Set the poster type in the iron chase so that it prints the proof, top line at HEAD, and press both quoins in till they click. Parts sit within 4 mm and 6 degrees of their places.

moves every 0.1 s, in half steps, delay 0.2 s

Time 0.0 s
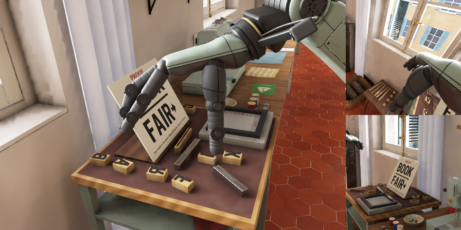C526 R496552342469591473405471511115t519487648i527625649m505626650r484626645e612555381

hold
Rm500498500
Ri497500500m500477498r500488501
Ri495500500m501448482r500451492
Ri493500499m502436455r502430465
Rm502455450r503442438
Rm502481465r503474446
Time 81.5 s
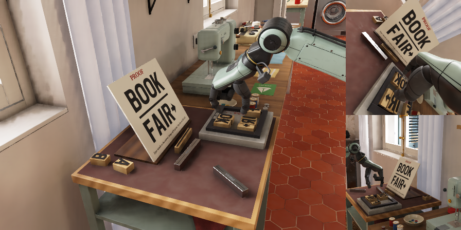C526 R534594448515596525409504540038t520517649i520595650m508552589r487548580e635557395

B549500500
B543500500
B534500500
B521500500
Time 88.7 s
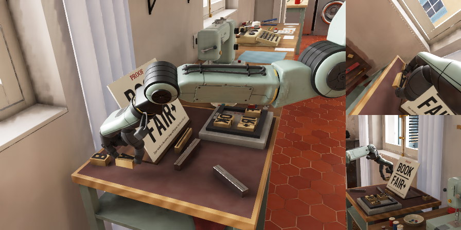C526 R462604403500598519405494531027t519523648i520587650m508553577r487550569e578549391

R550500460496446511500
R546502481501450506500
R546502505503454501500
R547502516504456500500
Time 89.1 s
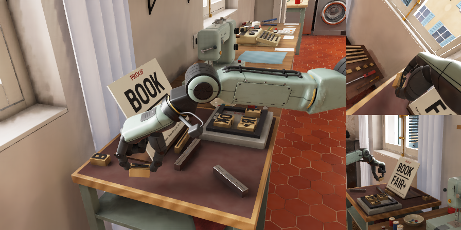C526 R473604393483598511402484494028t519523648i520587650m508555575r487551568e598556393

R547502522506456499500
R550502528506456499500
R552500532506454499500
R556502536510452498500
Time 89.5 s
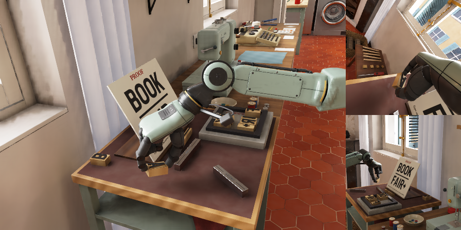C526 R483604395479597509410484460028t519523648i520587650m508555575r487552568e606557395

R563500542513446499500
R572502547514442498500
R580502551515438495500
R586502553515440495500
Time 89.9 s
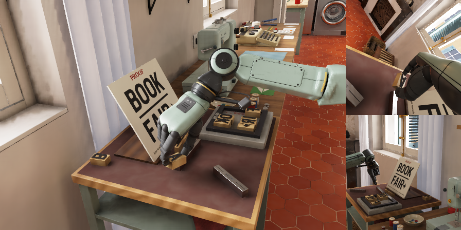C526 R495604403475596508431488428028t519523648i520587650m508555575r487552568e609558397

R574502548512452497500
R556506536507466497500
R532510523505480498500
R516512510504490498500
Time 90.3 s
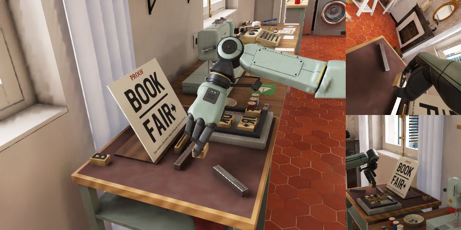C526 R512604414471595507467497406028t519523648i520587650m508555575r487552568e609558400

R506508504501496497500
R501504502
hold
hold
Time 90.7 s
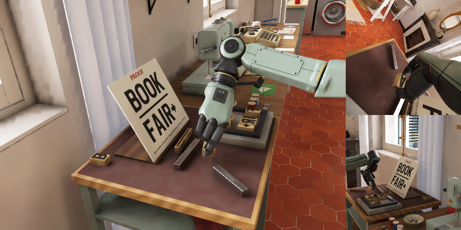C526 R517606417471595506477499403028t519523648i520587650m508555575r487552568e609557401

hold
R502506499499502498500
R502512499
R500518500
R500522500
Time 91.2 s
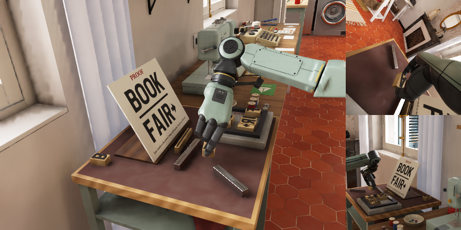C526 R517606417472596506476499403028t519523648i520587650m508555575r487552568e609557401

R500522500
R502518499
R500514500
R500510500
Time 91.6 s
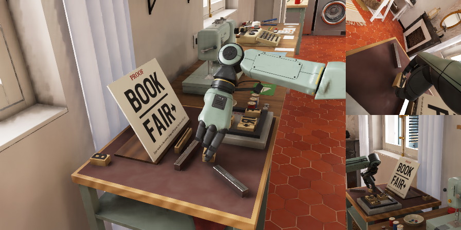C526 R517611417472596506476499403028t519523648i520587650m508555575r487552568e609557401

R500508500t502513498r500500499
R500506500
hold
hold
